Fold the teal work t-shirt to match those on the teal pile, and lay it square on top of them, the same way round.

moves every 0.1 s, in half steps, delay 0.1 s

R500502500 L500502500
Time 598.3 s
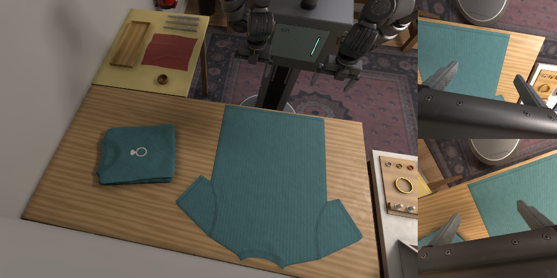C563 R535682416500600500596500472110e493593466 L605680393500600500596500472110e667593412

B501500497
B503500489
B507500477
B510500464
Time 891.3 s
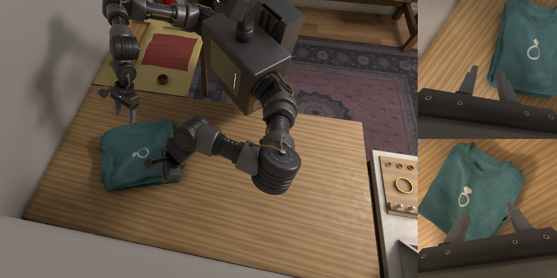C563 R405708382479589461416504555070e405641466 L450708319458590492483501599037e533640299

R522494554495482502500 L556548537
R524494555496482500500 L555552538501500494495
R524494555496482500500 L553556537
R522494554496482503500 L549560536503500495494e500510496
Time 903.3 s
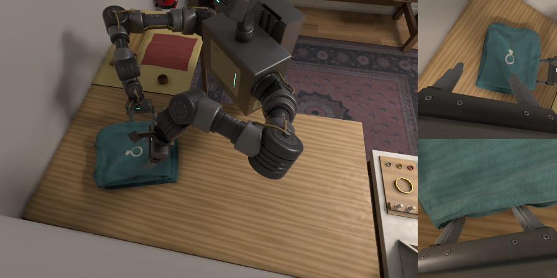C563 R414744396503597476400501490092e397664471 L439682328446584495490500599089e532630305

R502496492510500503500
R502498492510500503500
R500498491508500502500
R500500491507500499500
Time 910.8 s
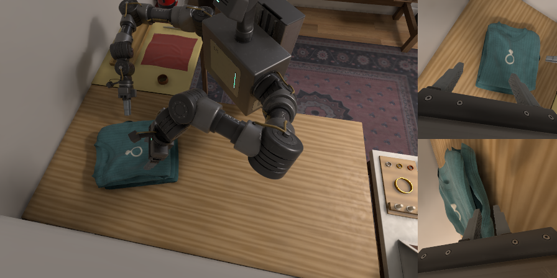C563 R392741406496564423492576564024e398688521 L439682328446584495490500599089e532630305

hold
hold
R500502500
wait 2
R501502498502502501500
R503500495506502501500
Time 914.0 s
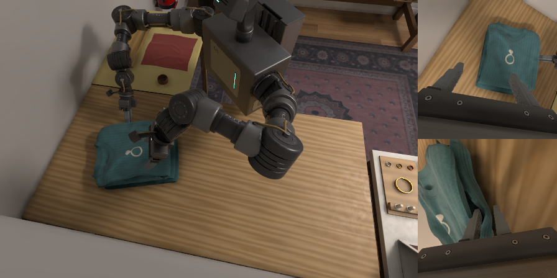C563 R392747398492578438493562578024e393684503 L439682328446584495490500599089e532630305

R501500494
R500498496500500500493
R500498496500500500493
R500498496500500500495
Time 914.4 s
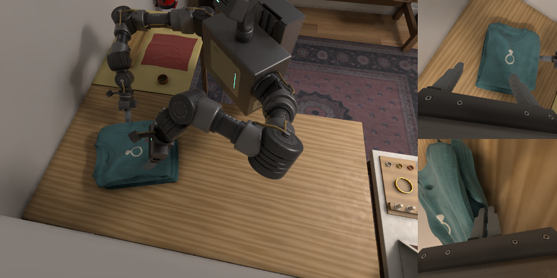C563 R392747397492578438493562578004e393684502 L439682328446584495490500599089e532630305

hold
R501500498
R501500498
hold
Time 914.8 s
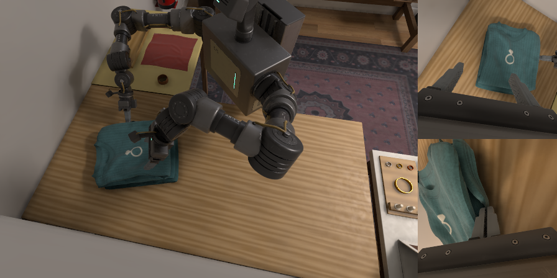C563 R392747397492578438493562578002e393684501 L439682328446584495490500599089e532630305

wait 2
R500502500498500499500
R499502497492500498500
R500500496487500498500
R500498496483498498500
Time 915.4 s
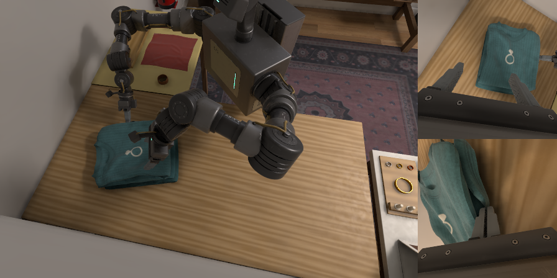C563 R392746396492577436493563577002e393685502 L439682328446584495490499599089e532630305

R501496494479498496500
R499498493478498496500
R500494491475498496500e508520533
R500492491475498496500
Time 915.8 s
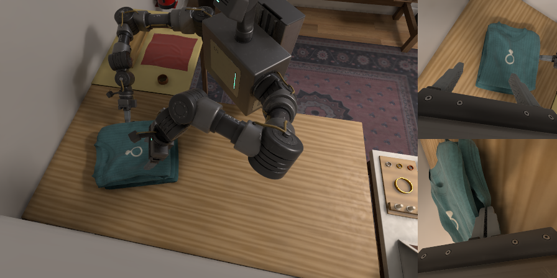C563 R392746395495568427494573568002e394690507 L439682328446584495490500599089e532630305

R502492492477496497500
R500490491479498496500
R500488491481498497500
R500492491486498497500
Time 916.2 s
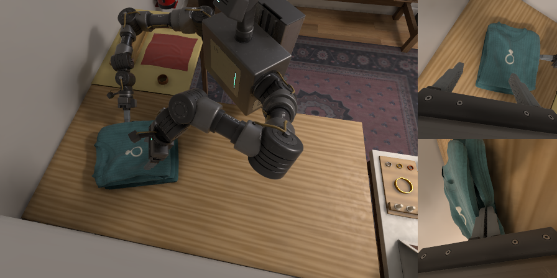C563 R392743393498556417494583556002e396694513 L439682328446584495490500599089e532630305

R500492491489498499500
R501494489492500498500
R502496487
R503498486498500499500
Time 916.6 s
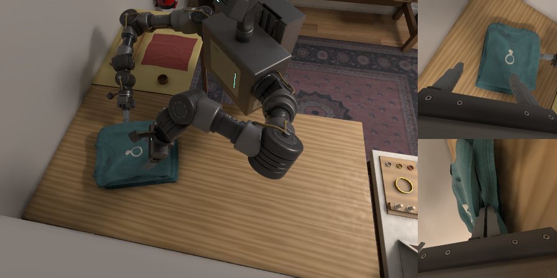C563 R392742392499550413495587550002e397697514 L439682328446584495490500599089e532630305

R500498487
R500500487
R502500487
R502502487
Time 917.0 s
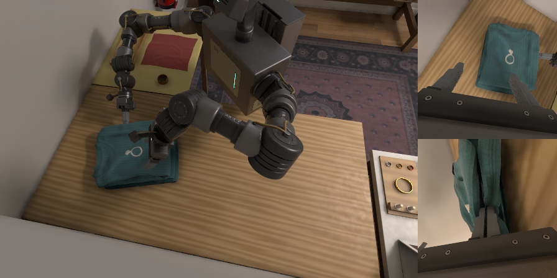C563 R392741389499549413495587549002e396697512 L439682328446584495490500599089e532630305

R499502488
R499502488
R502500487
R502500487
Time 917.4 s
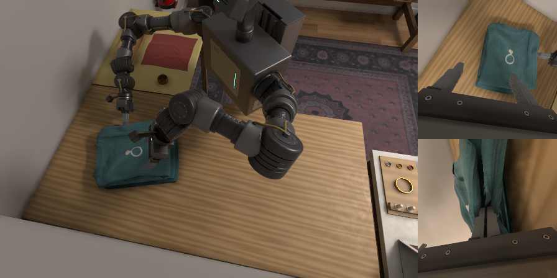C563 R392741386499549413496587549002e396697509 L439682328446584495490500599089e532630305

R501502489
R499502493
R501502494
R500502496
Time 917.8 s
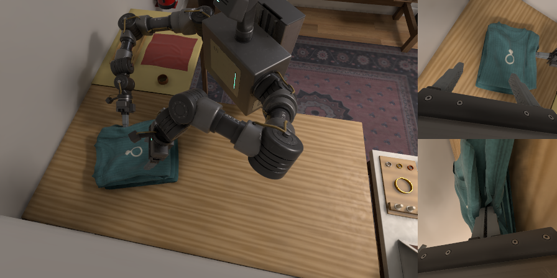C563 R393740385499549413495587549002e395698507 L439682328446584495490500599089e532630305

hold
hold
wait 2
R501504498498500499500
R501506494494498499500
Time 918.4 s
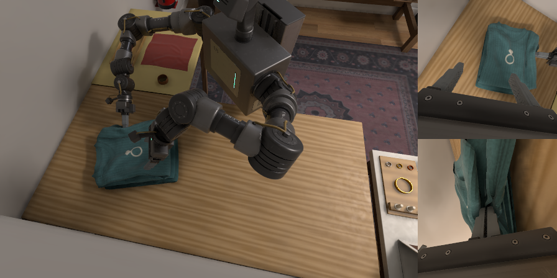C563 R393740384499549413495587549002e395698507 L439682328446584495490500599089e532630305

R501508489492498498500
R500506491494498499500
R500504496496500500512
R499502497
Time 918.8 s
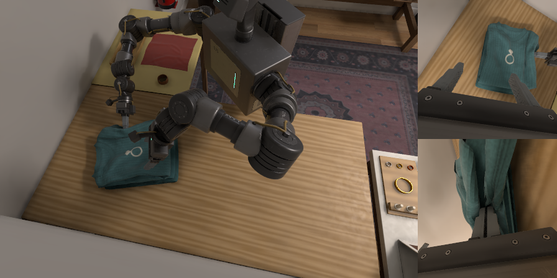C563 R393741383501545411496589545002e396700507 L439682328446584495490500599089e532630305

R502500496500500500518
R500498496
R501494494
R501494494
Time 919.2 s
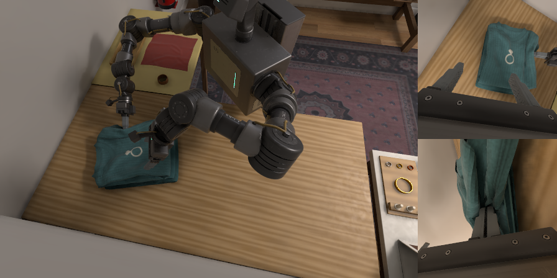C563 R393741382501545411496589545005e396700506 L439682328446584495490500599089e532630305

R501500498
hold
R498502499
hold
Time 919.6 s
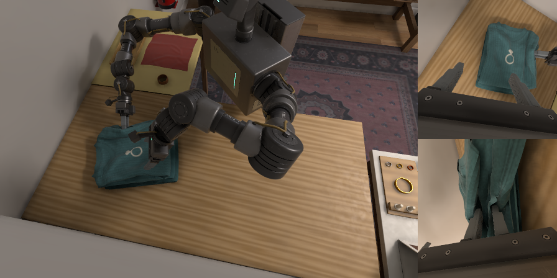C563 R393739381501544410496589544020e395699506 L439682328446584495490500599089e532630305

hold
R500502500
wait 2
R501500494500500500506
R502498487498500499500
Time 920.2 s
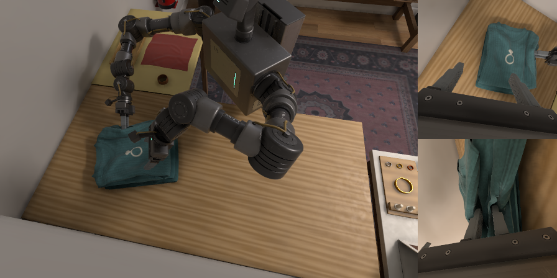C563 R393739381501545411496589545020e395699506 L439682328446584495490500599089e532630305

R502498483496498498500
R502500483496498498500
R501500485496498500500
R501500485496500500500
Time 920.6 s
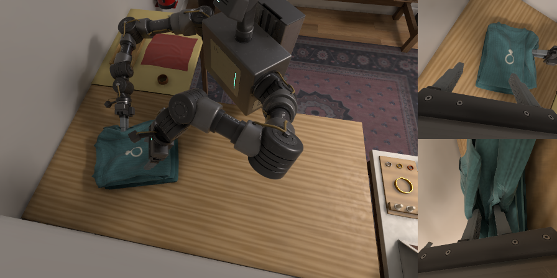C563 R393738378502543410496590543026e395700504 L439682328446584495490500599089e532630305

R500500491496500500500
hold
hold
R500502504
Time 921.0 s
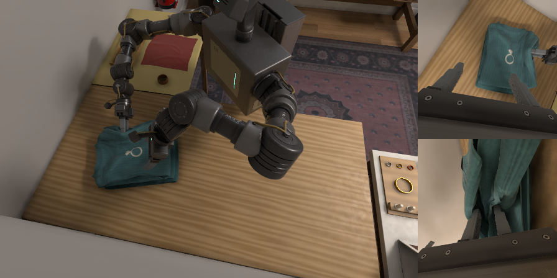C563 R393738377502541409496591541026e395701503 L439682328446584495490500599089e532630305

R499498524
R497494550
R496492581502500501500e509472576
R496492603504500500500
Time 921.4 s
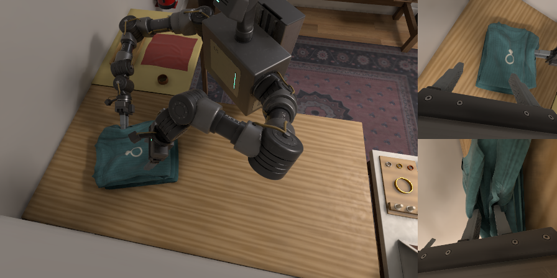C563 R393737383502541409496591541026e396700507 L439682328446584495490499599089e532630305

R496490612509502500500
R495486609513502502500
R497478592519502503500
R498470575522502504500
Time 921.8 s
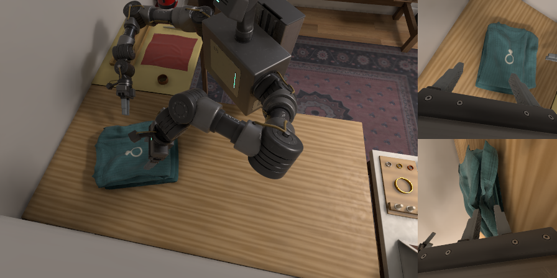C563 R391734405500547412496588547026e400694526 L439682328446584495490500600089e532630305

R500470549521502504500
R501476530517502502500
R500486513511500501500
hold
